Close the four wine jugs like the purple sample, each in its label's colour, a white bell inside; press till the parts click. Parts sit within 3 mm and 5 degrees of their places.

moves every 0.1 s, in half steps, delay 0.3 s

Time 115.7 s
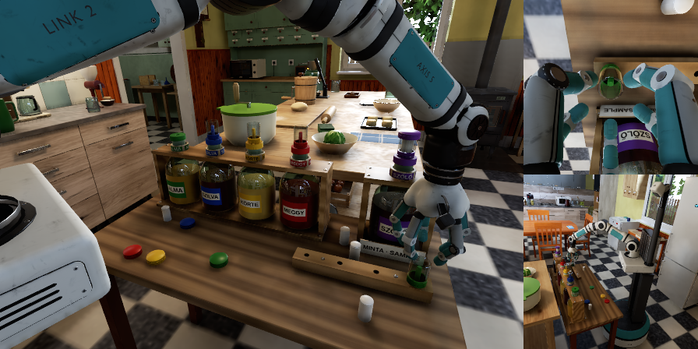C523 R581589367500600500478500598058t500463647i535489646m522530646r478530646l465488647e498473336

R498534499t500505500i496502500m497496500r503496500l505502500
R498518499t500505500i496502500m497496500r503496500l505502500
R498506499t500505500i496502500m497496500r503496500l505502500
Rt500505500i496501500m497496500r503496500l505502500
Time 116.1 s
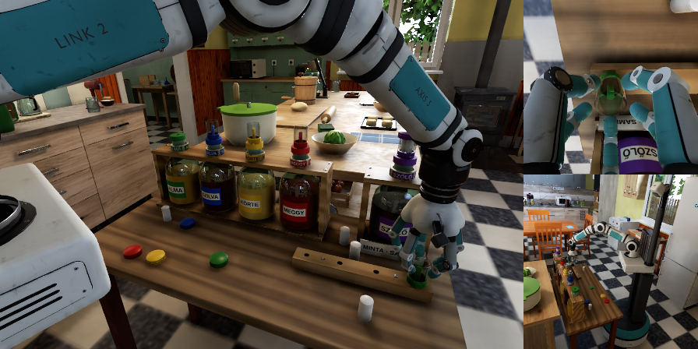C523 R581599367499600500479500598048t500469647i531490646m519526646r481526646l470490647e501480337

Rt500505500i496501500m497496500r503496500l505502500
Rt500500499i495501500m497496500r500499500l506502500
Rt500499499i495501500m500500499r500500499l501500499
Rt500509496i490503495m493490494r507490494l512504494
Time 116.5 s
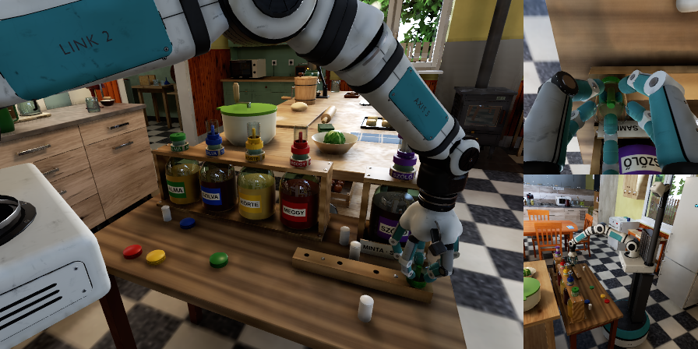C523 R581602367500600500479500598036t500475647i526492646m516522647r484522647l476492647e501482338

R498496499t500524488i471509481m481474480r519474481l531510479
R498478499t500529483i465512473m477469473r523468474l538512471
R496458500i465511474
R485440509r522470475l536511473
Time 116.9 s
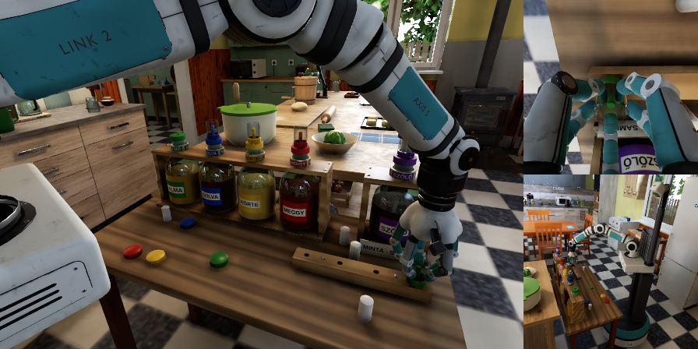C523 R581602367500600500479500598034t500476646i524492647m515521646r485521646l477493647e501482338

R468432519l535511473
R445436535r522471475
R425446548
R413454554
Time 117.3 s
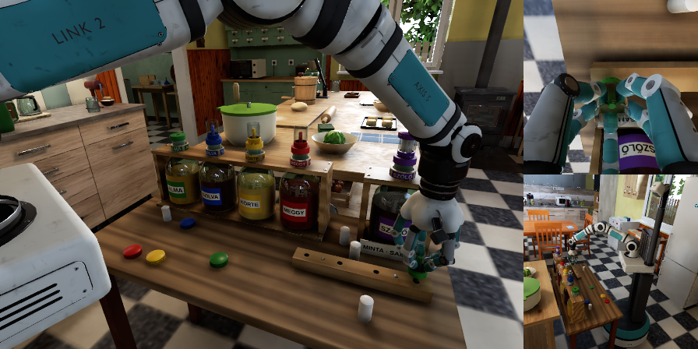C523 R580594367500600500479500598031t500478646i523493646m515520646r486519646l479494646e499476337

R411456553
R411458553t500528482i463510472m476468471r523469473l537511471
R411458553t500529480i462511469m474467468r524468470l539512468
R411460553t500531478i460512467m473465466r526466467l540512466
